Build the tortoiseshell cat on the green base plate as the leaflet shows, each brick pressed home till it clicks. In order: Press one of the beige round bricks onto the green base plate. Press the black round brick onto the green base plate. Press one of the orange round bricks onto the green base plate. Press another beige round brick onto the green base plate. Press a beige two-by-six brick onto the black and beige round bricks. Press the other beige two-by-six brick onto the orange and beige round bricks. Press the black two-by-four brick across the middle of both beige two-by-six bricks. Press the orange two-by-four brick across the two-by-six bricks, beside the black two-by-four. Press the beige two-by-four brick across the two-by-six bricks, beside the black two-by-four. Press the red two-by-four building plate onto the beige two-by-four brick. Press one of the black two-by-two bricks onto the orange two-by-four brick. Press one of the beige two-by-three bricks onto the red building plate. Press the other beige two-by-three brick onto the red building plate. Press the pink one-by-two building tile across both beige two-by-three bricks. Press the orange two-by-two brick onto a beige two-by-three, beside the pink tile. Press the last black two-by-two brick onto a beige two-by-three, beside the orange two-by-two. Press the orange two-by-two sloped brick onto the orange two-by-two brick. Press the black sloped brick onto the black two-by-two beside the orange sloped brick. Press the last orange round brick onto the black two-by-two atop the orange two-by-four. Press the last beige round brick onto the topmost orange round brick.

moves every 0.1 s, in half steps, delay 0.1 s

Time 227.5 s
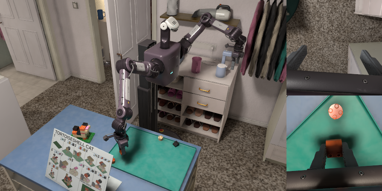C534 R457780511500600501460499592030e468668571 L675726671500600499559501581110e626651723

R468492516500534500500
R468492518500536500500
R468494518500536500500
R467494515500534500500
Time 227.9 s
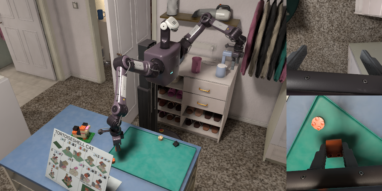C534 R450778516500600500487500599030e464667576 L675726671500600500559501581110e626652723

R468492518502534501500
R468492518502536501500
R466492517499536502500
R466494517499536502500
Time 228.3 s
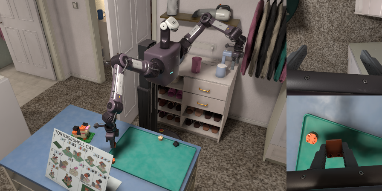C534 R444776521500600501511499599030e462666579 L675726671500600500559501581110e626652723

R468494518502536501500
R468492518502534501500
R465492519500534500500e487478544
R465492519500536500500
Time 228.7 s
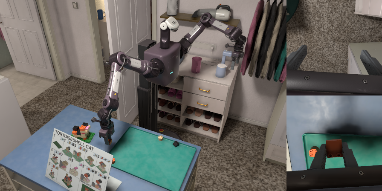C534 R435774527500600501541499591030e458665585 L675726671500600500559501581110e626652723

R465492519502536501500
R465492519502536501500
R465492519500536500500
R465492519500534500500
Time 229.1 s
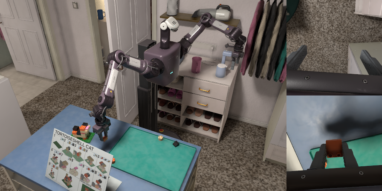C534 R429771531500600501562499578030e456665588 L675726671500600500559501581110e626652723

R463492519500534500500
R463492519501536502500
R463492521501536502500
R463492521500536500500
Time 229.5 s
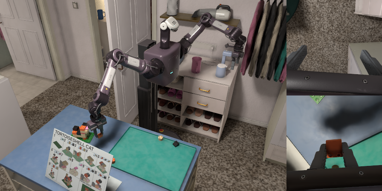C534 R421769537500600501581500559030e453665593 L675726671500600499559501581110e626652723

R462492523500536500500
R462492523500536500500
R460490524502536501500
R460490524502534501500
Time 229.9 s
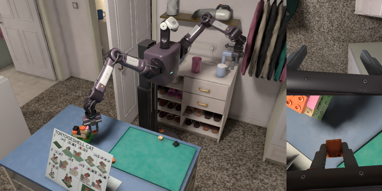C534 R411766543500600501595500530030e450666598 L675726671500600499559501581110e626652723

R458492523500534500500
R457490525499536502500
R454492529502536501500
R453492526500536500500
